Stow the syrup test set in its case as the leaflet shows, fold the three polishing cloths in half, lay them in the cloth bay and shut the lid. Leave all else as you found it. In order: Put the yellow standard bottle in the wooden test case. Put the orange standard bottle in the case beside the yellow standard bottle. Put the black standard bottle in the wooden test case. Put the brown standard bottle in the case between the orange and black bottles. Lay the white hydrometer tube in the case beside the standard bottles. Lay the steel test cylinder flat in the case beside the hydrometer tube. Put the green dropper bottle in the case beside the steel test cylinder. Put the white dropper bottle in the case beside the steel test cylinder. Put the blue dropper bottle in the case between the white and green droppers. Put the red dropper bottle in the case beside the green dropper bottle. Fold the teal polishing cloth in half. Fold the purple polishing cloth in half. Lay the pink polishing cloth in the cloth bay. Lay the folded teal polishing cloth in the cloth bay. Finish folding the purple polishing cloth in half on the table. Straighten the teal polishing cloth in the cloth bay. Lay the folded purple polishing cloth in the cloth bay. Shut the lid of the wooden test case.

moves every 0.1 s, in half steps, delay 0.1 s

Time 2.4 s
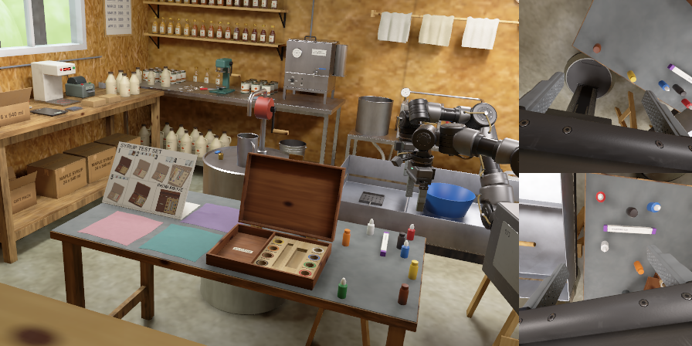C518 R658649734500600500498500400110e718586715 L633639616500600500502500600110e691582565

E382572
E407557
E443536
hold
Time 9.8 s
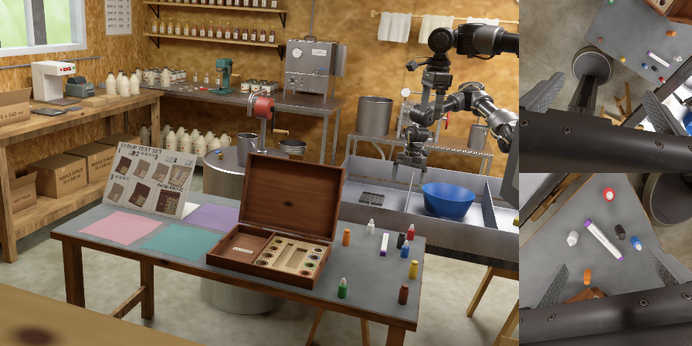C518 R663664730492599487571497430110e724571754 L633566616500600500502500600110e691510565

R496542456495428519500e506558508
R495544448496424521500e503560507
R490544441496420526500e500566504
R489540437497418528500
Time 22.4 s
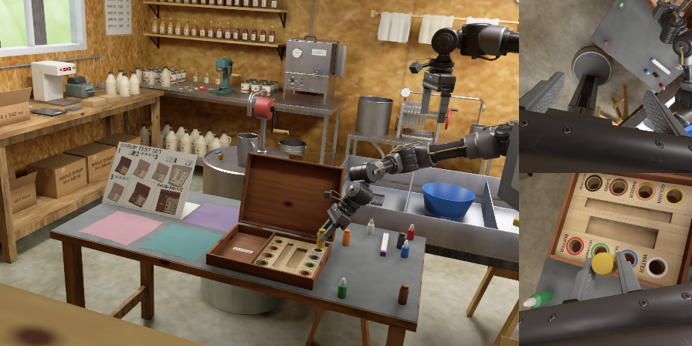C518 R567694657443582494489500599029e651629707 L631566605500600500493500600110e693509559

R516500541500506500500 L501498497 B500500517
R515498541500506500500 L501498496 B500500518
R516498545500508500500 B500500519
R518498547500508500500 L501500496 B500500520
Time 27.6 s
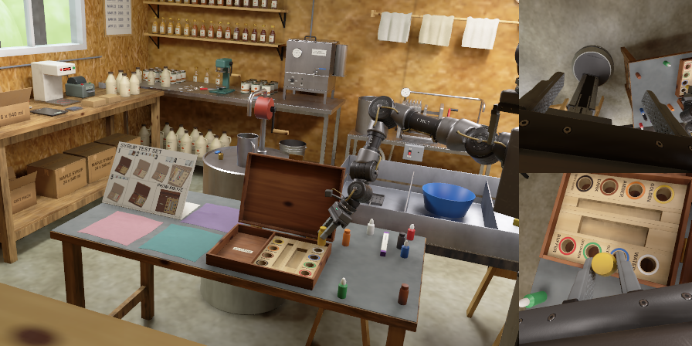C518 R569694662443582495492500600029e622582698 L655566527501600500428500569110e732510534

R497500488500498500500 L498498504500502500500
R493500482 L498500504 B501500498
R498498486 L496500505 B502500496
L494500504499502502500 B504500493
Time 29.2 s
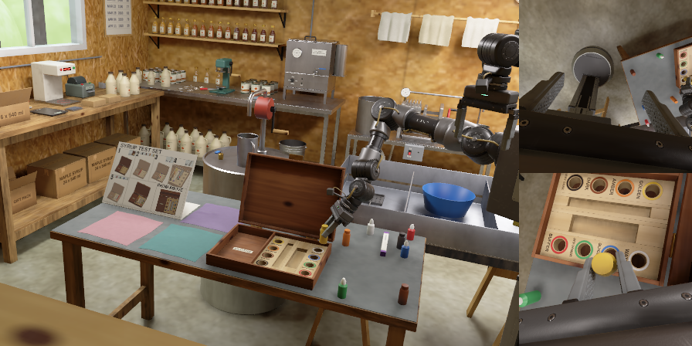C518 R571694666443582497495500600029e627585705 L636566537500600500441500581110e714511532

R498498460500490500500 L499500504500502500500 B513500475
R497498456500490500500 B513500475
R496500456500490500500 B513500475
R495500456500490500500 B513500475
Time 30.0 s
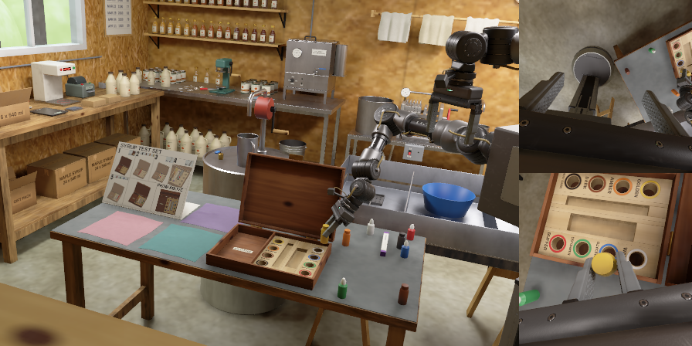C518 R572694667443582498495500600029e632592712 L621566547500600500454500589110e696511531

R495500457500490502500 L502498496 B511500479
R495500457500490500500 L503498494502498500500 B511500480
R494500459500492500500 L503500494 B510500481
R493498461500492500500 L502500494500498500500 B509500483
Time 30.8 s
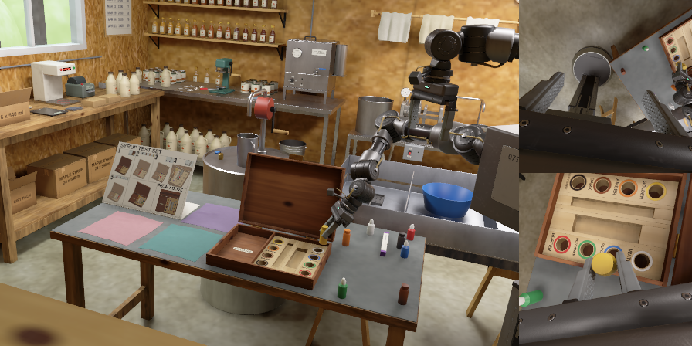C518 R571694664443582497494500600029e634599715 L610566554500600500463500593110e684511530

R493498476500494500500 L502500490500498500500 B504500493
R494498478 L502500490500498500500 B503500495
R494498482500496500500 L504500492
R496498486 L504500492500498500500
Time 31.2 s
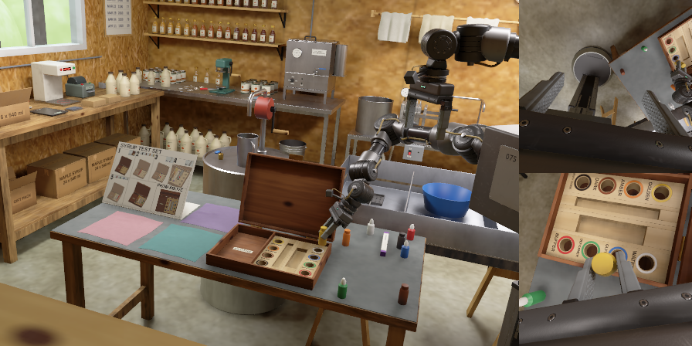C518 R570694662443582496493500600029e634602715 L608566554500600500464500593110e682510529

R496500490 L504498492
R496500492 L504498494500498500500
R498500494 L502500494
R498498496500498500500
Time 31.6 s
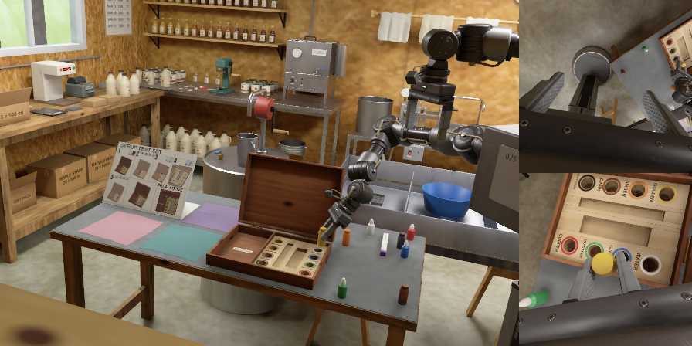C518 R569694660443582495492500600029e633604714 L609566553500600500463500593110e682510528

hold
hold
hold
R498500502500502500500
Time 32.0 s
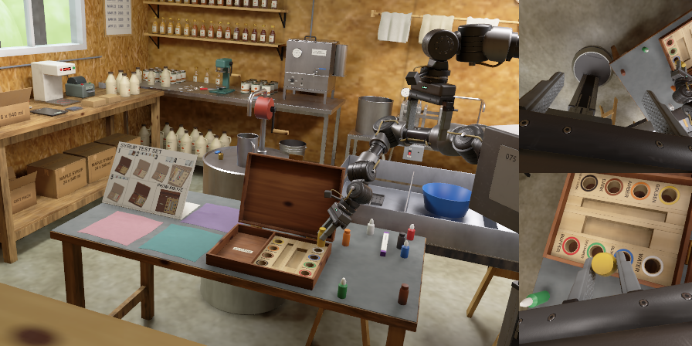C518 R568694659443582495491500600029e632604714 L609566552500600500462500593110e682510528

R494500506500506500500
R488502510500514500500
R482502516500520500500
R474504522500526500500
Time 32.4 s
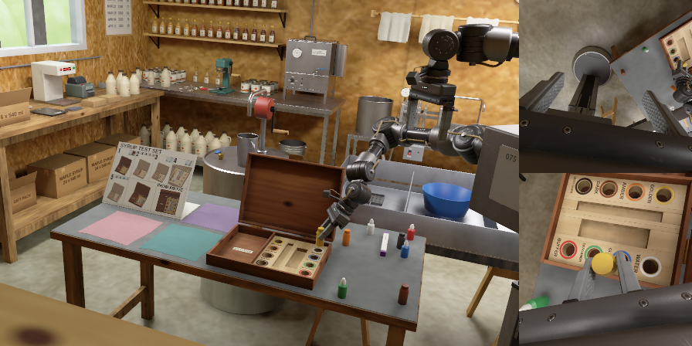C518 R567694661443582498497500600029e632605714 L609566552500600500462500593110e682510528

R470506528500532500500
R468508530500534500500
R468506532500536502500
R468506532500536500500
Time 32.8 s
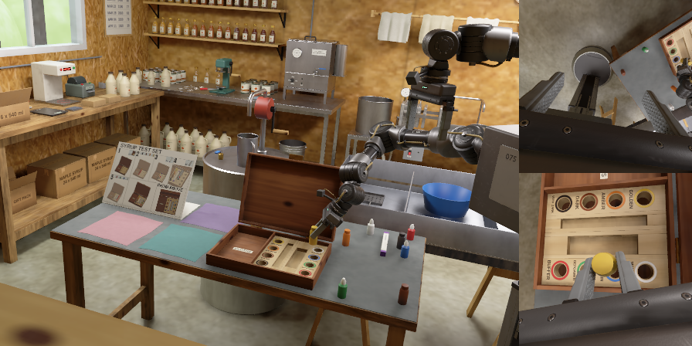C518 R560696666444582510518500598029e628608711 L609566552500600500462500593110e682510528

R468506532500536500500
R468508532502534500500
R466510536502534500500
R466514536500530500500
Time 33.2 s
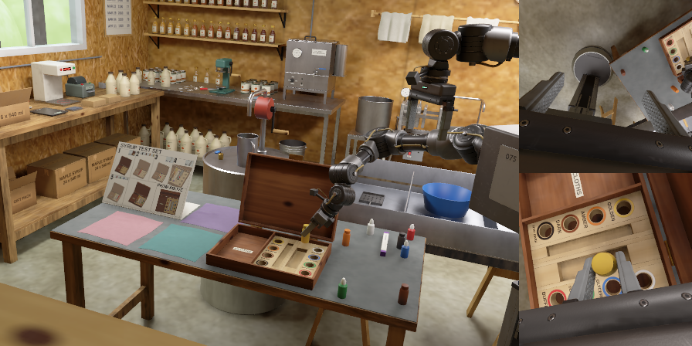C518 R554697673448582524541500591029e624613706 L609566552500600500462500593110e682510528

R466516538500526500500
R466516538500524500500
R466516540500524500500
R466518540500522500500
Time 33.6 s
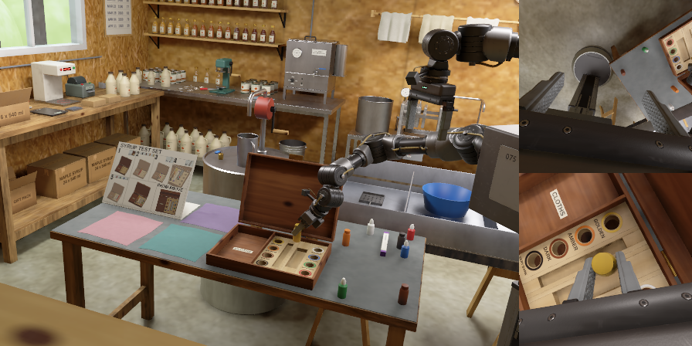C518 R547701681453582532557500582029e619617702 L609566552500600500462500593110e682510528

R468516538502520500500
R472514532502518502500
R478510526502516502500
R484506518500510500500
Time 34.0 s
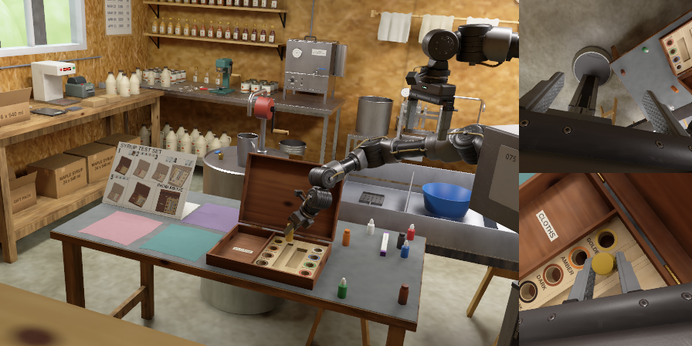C518 R541704688458582539568500573029e616621697 L609566552500600500462500593110e682510528

R490502512500506500500
hold
R500500500
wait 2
R498500502
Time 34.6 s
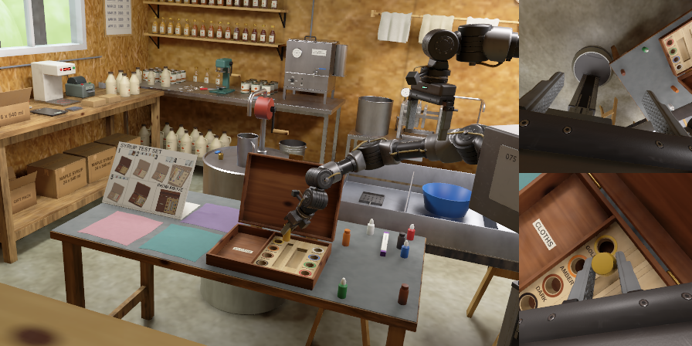C518 R539705690460582541571500571029e615622695 L609566552500600500462500593110e682510528

R496502504
R494504506
R490504510
R486506514
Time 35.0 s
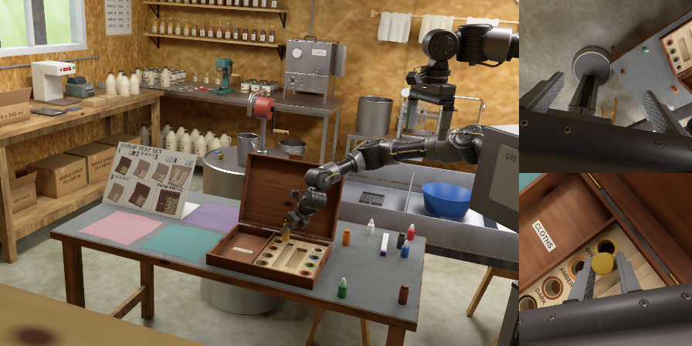C518 R538706691460582541571500571029e614622695 L609566552500600500462500593110e682510528

R484508516
R484508518
R482508516
R484508514
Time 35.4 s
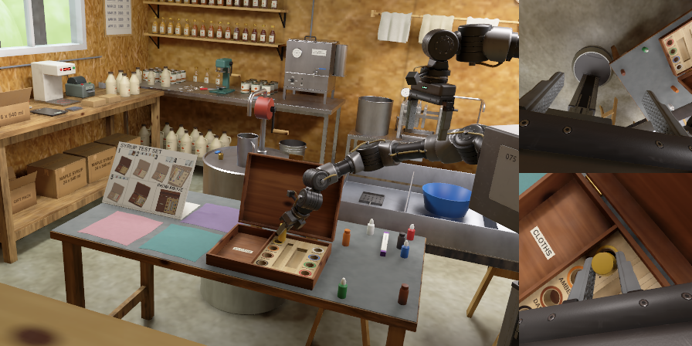C518 R534708694460582541571500571029e614623693 L609566552500600500462500593110e682510528

R488506510
R492502508
R494500506
hold
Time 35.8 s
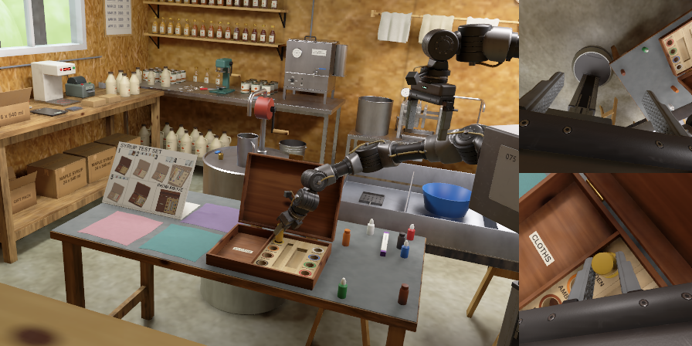C518 R532709696460582541571500571029e613624692 L609566552500600500462500593110e682510528

R500500500
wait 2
R502500500
R502502500
R500506500
R500510500
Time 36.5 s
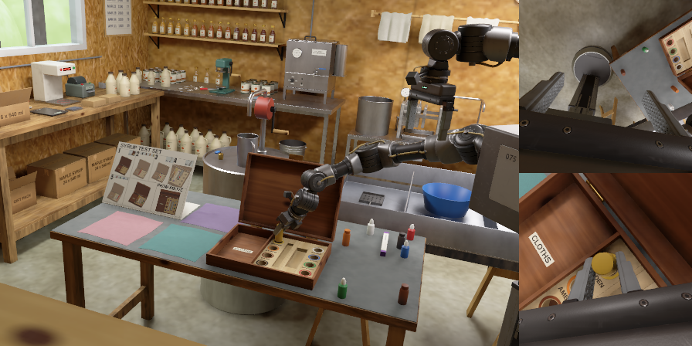C518 R532709697460582541571500571029e613624692 L609566552500600500462500593110e682510528

R500514498
R500514498
R500514498
R502512500
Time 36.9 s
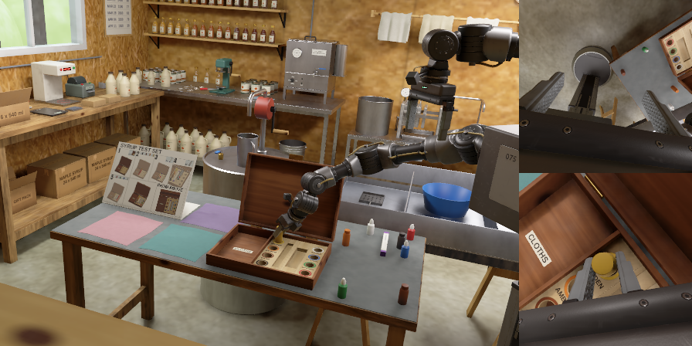C518 R532712697460582541571500571029e612625690 L609566552500600500462500593110e682510528

R502512500
R502512500
R502510500
hold
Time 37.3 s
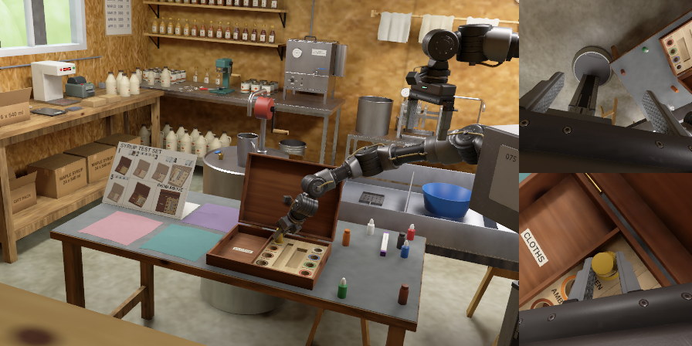C518 R532715697460582541571500571029e612627689 L609566552500600500462500593110e682510528

R500500498
R500500498
hold
hold
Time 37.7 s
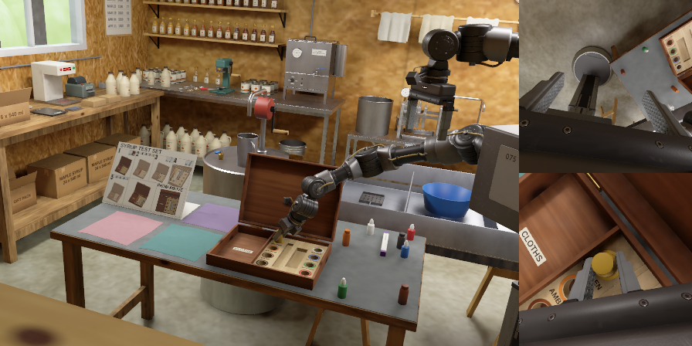C518 R532716697460582541571500571029e612627689 L609566552500600500462500593110e682510528

R500498500500500500513
hold
hold
hold
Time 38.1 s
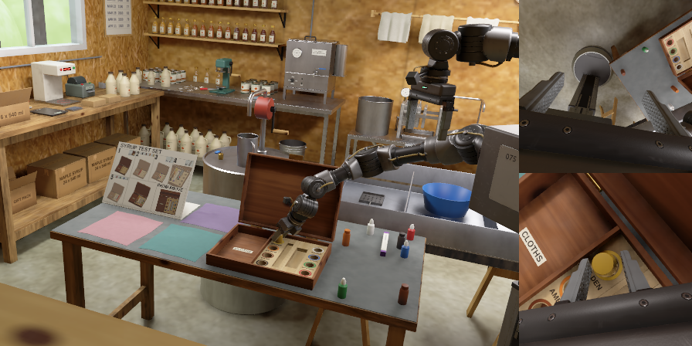C518 R532715697460582541571500571042e612627689 L609566552500600500462500593110e682510528

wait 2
R502496500
R502490500
R502480498
R502470496
R504460496
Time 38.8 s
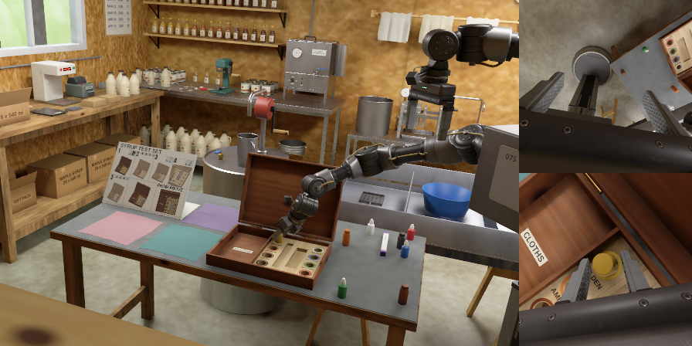C518 R532714697460582541571500571042e612626690 L609566552500600500462500593110e682510528

R506454494
R512452488500498500500
R520456480500494500503
R534466468500490500500
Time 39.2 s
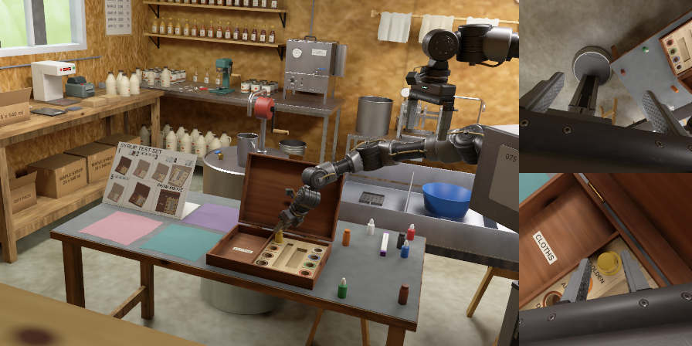C518 R533706696459582541571500571042e613622694 L609566552500600500462500593110e682510528

R546474458500486500504
R558482448500482500500
R566490442500478500500
R572494439500476498500
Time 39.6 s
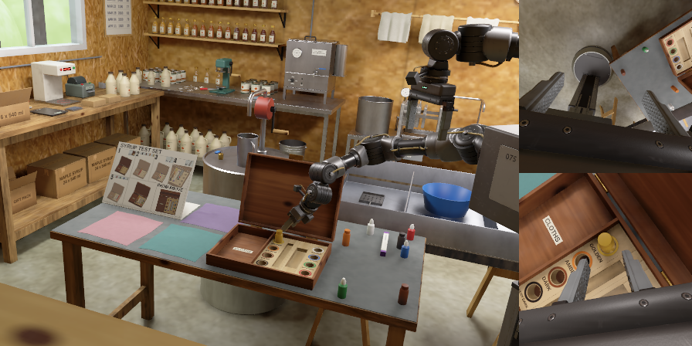C518 R541699688455582537564500577046e618618700 L609566552501600500462500593110e682510528

R574494441500476498503
R576494451500476500500
R578498465500474500500
R582500479498470498500
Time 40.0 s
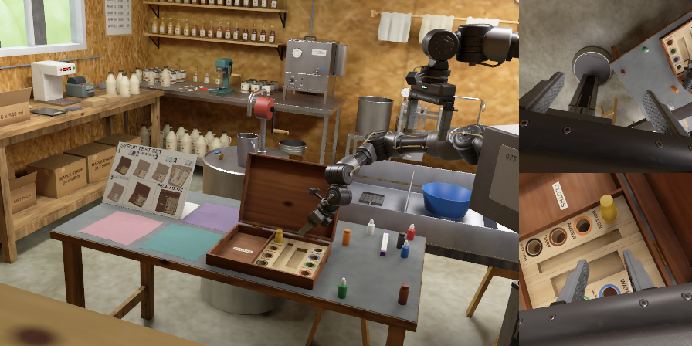C518 R556698676450581529550500586049e623615705 L609566552501600500462500593110e682510528

R586502493498466498500
R590502505500464500500
R592504511500464500500
R590502513500464500500
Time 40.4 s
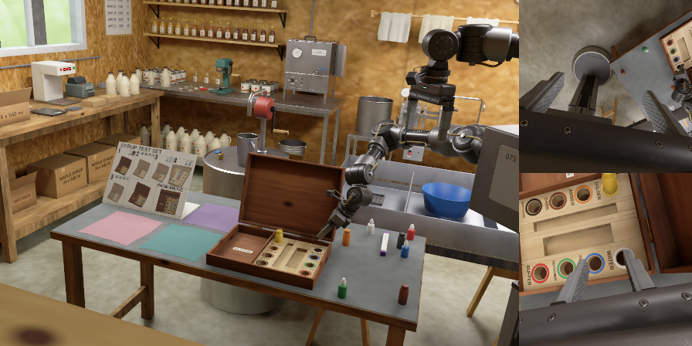C518 R573698674445582517530500595049e633606714 L609566552501600500462500593110e682510528

R590502515498462500500
R584504521498466500500
R580504529500470500500
R572506541500474500500
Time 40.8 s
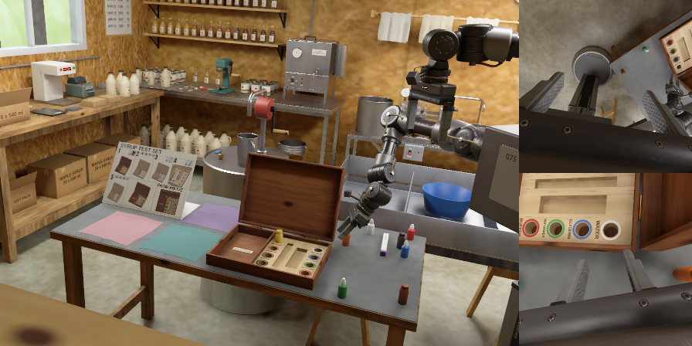C518 R591699677443582503506500600049e641593719 L609566552500600500462500593110e682510528

R562506552500480502500
R550510566500488502500
R541512576e514482506
R535512584
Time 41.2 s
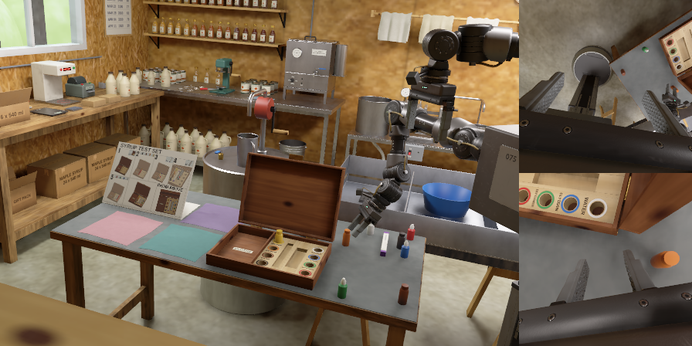C518 R604700687443582496492500600049e644587720 L609566552500600500462500593110e682510528

R531512586
R529516578500500500500
R522518566
R510520548
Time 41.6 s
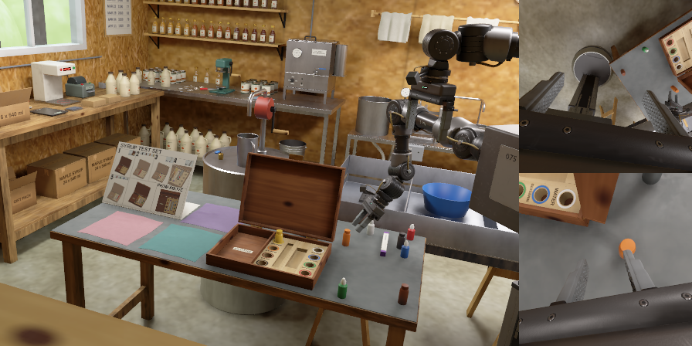C518 R610702701443582495492500600049e645585721 L609566552500600500462500593110e682510528

R500522534
R490526516
R482528506
R476528500
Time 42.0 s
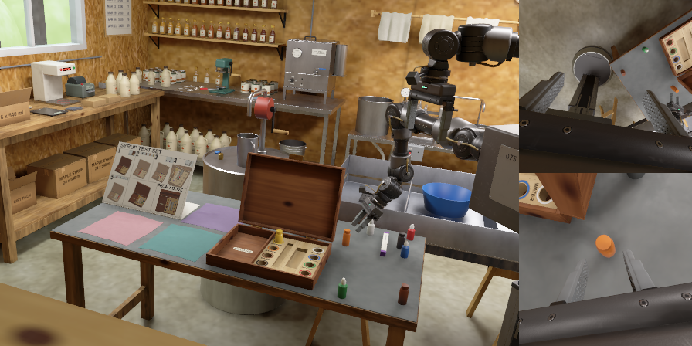C518 R611708711443582495491500600049e645589721 L609566552500600500462500593110e682510528

R476528498
R476528496
R478526498
R482522498
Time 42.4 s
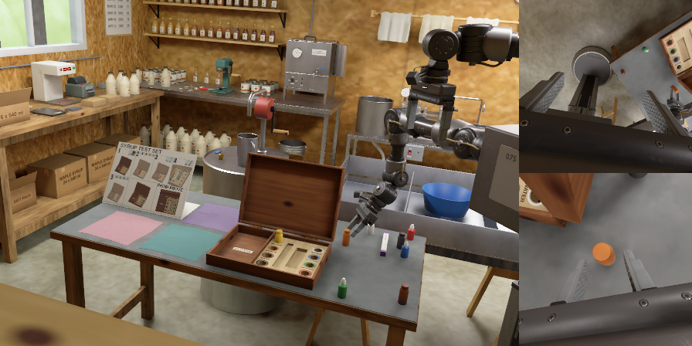C518 R607712711443582495492500600049e644594721 L609566552500600500462500593110e682510528

R484518498
R488512498
R494508498
hold
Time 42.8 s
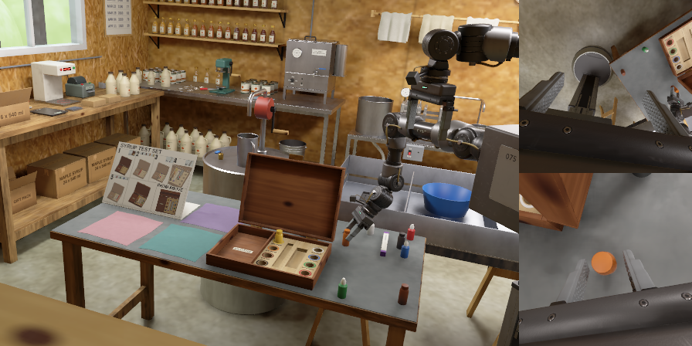C518 R603717710443582495492500600049e643598720 L609566552500600500462500593110e682510528

hold
hold
R500500500500500500497
hold
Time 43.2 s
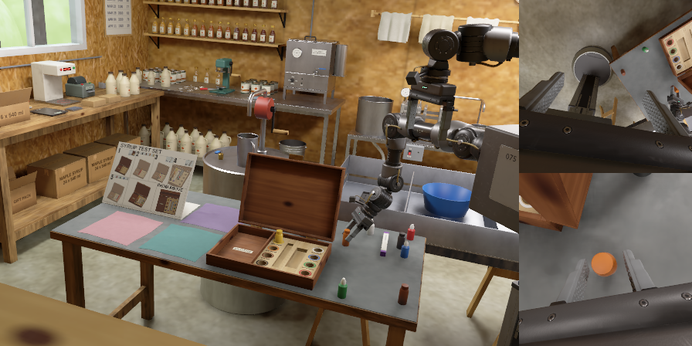C518 R602718710443582495492500600049e643598720 L609566552500600500462500593110e682510528

R500500500500500500497
hold
R500498500500500500497
hold
